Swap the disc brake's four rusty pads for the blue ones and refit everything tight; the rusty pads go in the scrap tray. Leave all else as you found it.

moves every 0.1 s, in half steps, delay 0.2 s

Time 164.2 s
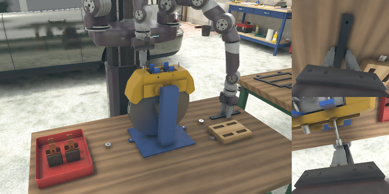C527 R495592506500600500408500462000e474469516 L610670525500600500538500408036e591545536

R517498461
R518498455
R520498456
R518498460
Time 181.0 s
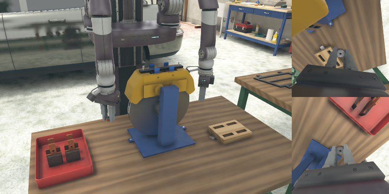C527 R461629458500600499405500533023e456503475 L567627504501600500514500599023e558501520

R514392508503488499500 L475386491502436501500
R512390507502488501500 L475386491502436501500
R512390507500486500500 L475386491501436503500
R513390510500486500500 L474388490501434503500
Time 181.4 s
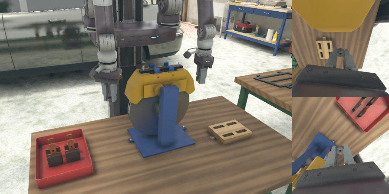C527 R464606459500600499403500523023e455484486 L562603502501600500468500595023e549482528

R516392512503488499500 L473388487499434502500
R521394512503488499500 L466390483500434500500
R529398514502486501500e495470534 L460396482502434501500e466442536
R540406518502486501500 L453412478501436503500
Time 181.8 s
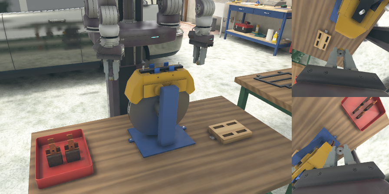C527 R468581461500600499401500513023e453469499 L555577498501600500424500565023e540467539

R549420523500486500500 L446432474499442502500
R557446525501488498500 L440462471499454502500
R565466527501490498500 L435480468499462502500
R575484533503492499500 L439496470501468503500
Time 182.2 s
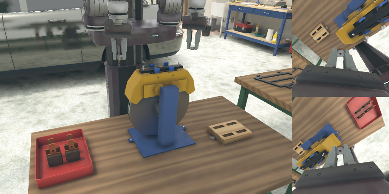C527 R477567465500600499400500504023e454461510 L545565494501600500406500534023e534461544

R582494534501492498500 L448502473499474502500
R570500530501492498500 L468512484499484502500
R551504524501494498500 L485518494499492502500
R529512514 L494520499
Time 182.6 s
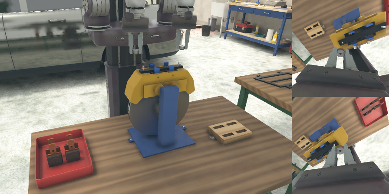C527 R492565471499600500400499499023e460461511 L535566489500600500401500516023e531462540

R510518506 L497516501
R501518503 L497514501
R499516502 L499512502
R499514502 L499506502
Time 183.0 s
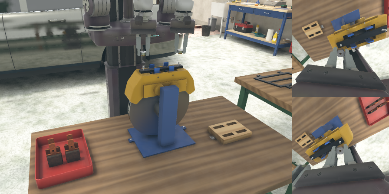C527 R496569472500600500400500497023e462463510 L534570488499600500401499515023e531463537

R501512503
R501506503
hold
hold
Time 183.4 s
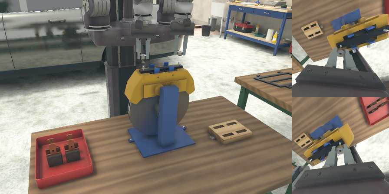C527 R496572472500600500400500497023e463464509 L534571488499600500401499515023e531464537

hold
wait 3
R498504503496500500500 L496506503496500500500
R499510506493500501500 L494512503493500501500
R499516506487500499500 L495516504487500502500
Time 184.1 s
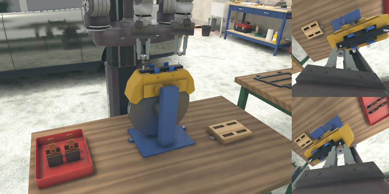C527 R496572472500600499400500497023e463464509 L534572488500600499401500515023e531464537

R499520506480500498500 L498520503480500503500
R500520504478500499500 L499522506477500503500e503498511
R499518506478500499500 L499520506477500503500e504496505
R500514504485500498500 L501514503485500503500e504498497
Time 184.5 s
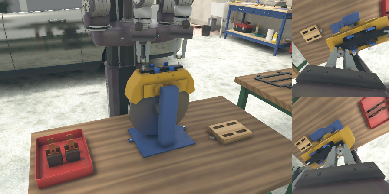C527 R496577473500599485400500497023e464465512 L533577489497599485401499515023e532464539

R499510502 L500508500e502498492
L498504499
R498502499 L498504499
R499502497 L497502498
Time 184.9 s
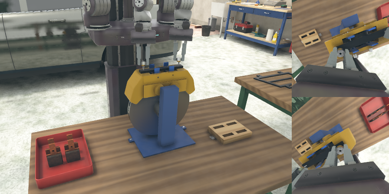C527 R496579473501598480400500497023e465466513 L534579489496598480401499515023e532464538

R498500495 L496502495
R498500495 L497500494
R497500494 L495498493
R498500495502500501500 L495498493501500498500
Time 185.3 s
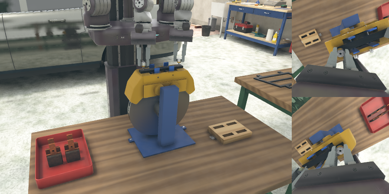C527 R496579473501598481400500497023e465466512 L534579488496598481401499515023e532464537

R498500495504500500500 L496500495505500498500
R497502498513500501500 L495500497514500499500
R496502500522500501500 L496502500522500498500
R497502501525500500500 L496502500522500498500
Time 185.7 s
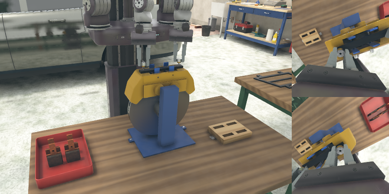C527 R496579473501599486400500497023e466466510 L534579488498599487401500515023e532464534

R499504502521500500500 L497502501519500499500
L497500501510500499500
hold
R498496503500498500500
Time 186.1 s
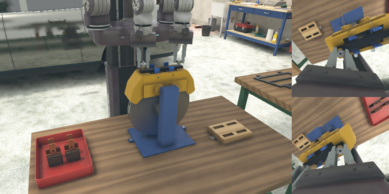C527 R496580473500600500400500498023e467467505 L534580488500600501401500515023e531466529

L496498503500500500500
R497498501500500500500
hold
R497500501
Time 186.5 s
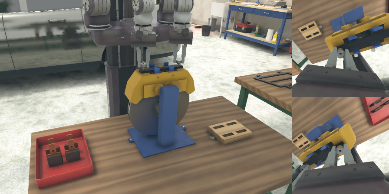C527 R496580473500600500400500497023e467467505 L534580488500600500401500515023e531466529

R499504502 L497504501
R497508501 L497508501
R497508501 L497510501
R497508501500508500500 L497508501500508500500
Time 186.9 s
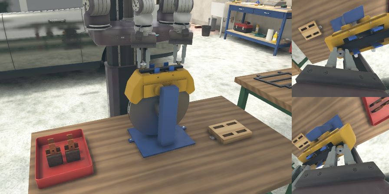C527 R496581473500600500400500497023e468468504 L534581488500600500401500515023e531467528

R497504501500546500500 L497506501500546500500
R497504501501588498500 L497506501500586500500
R497504501501608498500 L497506501500608500500
R497504501501612498500 L497506501500614500500
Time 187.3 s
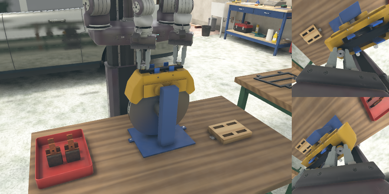C527 R496582473500600500404500529023e468468504 L534581488500600500411500545023e532467528

R497504501501614498500 L497506501500614500500
R497504501501614498500 L497506501500612500500
R496504503501614498500 L497506501500612500500
R495504502501614498500 L497506501501614498500
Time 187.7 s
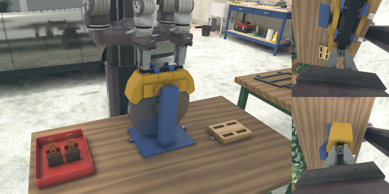C527 R497582473499600500456500590023e469468503 L534581488500600500472500596023e532467528

R495504502501614498500 L496506500501614498500
R495504502501612498500 L496506500500614500500
R495504502501612498500 L496506500500612500500
R495504502501614498500 L496506500499612497500
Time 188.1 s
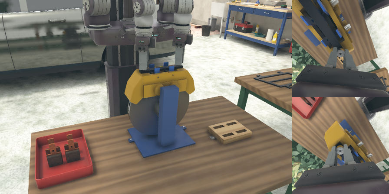C527 R497582472500600500536500593023e468468503 L534581488500600500553500585023e532467528

R495502502501614498500 L496506500498614499500
R496502503501612498500 L496506500500614500500
R496502503501612498500 L496506500501612498500
R496502503501612498500 L496506500501612498500
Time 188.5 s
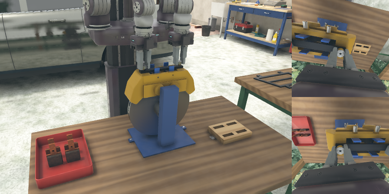C527 R496582472499600500593501536023e469468503 L534581488500600500598500519023e531467528

R495502504501614498500 L496506500501614498500
R495502504501614498500 L495506502500614500500
R496502503501614498500 L495506502498614499500
R496502503501614498500 L495506502498614499500
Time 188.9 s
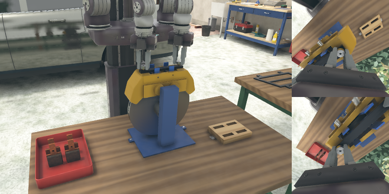C527 R496582472499600500590501457023e469468503 L534582488500600500581500441023e531467527

R496502503499614497500 L495506502500614500500
R496502503499612497500 L495506502499612497500
R496500503499612497500 L496502503498612499500
R496496503499614497500 L496500503500612500500
